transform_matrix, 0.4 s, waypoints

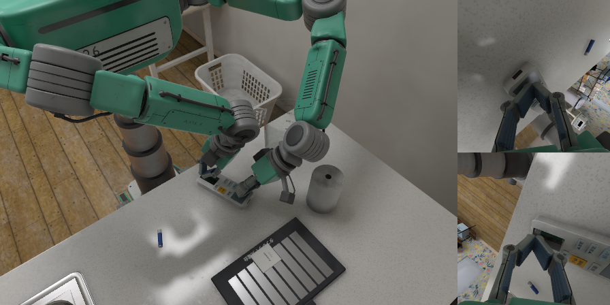R 385 47 37, -31 -32 -89, 89 23 -39, 0. L 489 88 34, -32 -57 -75, 10 -81 57, 0. Base. Camera 857 -171 729, -54 34 -77, 58 81 -5
right matrix: -0.333 0.891 -0.308 0.385 0.917 0.231 -0.324 0.047 -0.218 -0.391 -0.894 0.037; gripper: 0.000
left matrix: 0.941 0.096 -0.325 0.489 -0.114 -0.814 -0.570 0.088 -0.319 0.573 -0.755 0.034; gripper: 0.000
base: 0.000 0.000 0.000

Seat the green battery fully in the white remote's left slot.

right matrix: -0.322 0.919 -0.229 0.388 0.901 0.223 -0.372 0.048 -0.291 -0.326 -0.900 0.024
left matrix: 0.937 0.101 -0.334 0.487 -0.112 -0.819 -0.563 0.088 -0.330 0.565 -0.757 0.024
